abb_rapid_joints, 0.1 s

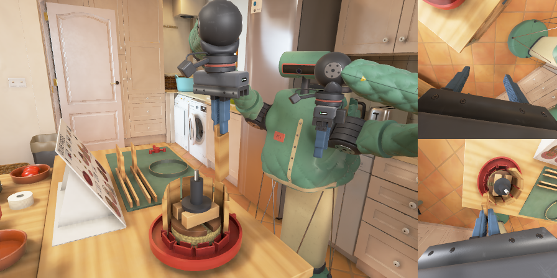R joints 127 -6 -111 59 -43 94 43, 786 258 343, -8 -3 -100, 26 -96 0, 6. L joints 126 72 -94 132 118 -105 -7, 492 343 260, 0 0 -100, -94 -34 0, 76. Torso joints 545. Base. Camera 1150 674 476, -60 -75 -28, -79 62 2
T_ROB_R: MoveAbsJ [127.2,-5.8,-111.4,59.2,-42.9,93.9,42.7], vmax, fine, tool0;
T_ROB_R: g_MoveTo 5.9;
T_ROB_L: MoveAbsJ [125.9,72.0,-94.1,131.6,118.3,-104.9,-7.3], vmax, fine, tool0;
T_ROB_L: g_MoveTo 75.7;
Set_torso [545.2];
Set_base [0.0,0.0,0.0];

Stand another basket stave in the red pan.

T_ROB_R: MoveAbsJ [125.4,-5.3,-113.5,63.5,-43.6,88.6,44.1], vmax, fine, tool0;
T_ROB_R: g_MoveTo 0.0;
T_ROB_L: MoveAbsJ [125.9,72.1,-94.1,131.6,118.2,-104.8,-7.3], vmax, fine, tool0;
